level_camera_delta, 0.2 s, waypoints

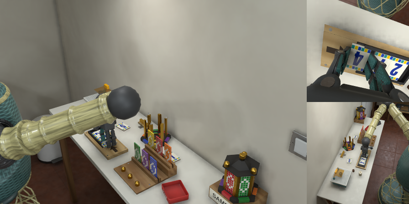R -256 953 1361, 0 100 -1, -58 1 81, 49. Base. Camera 1789, -1 47 88, 100 2 0

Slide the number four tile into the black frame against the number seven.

R493506511501500500492 B499500500
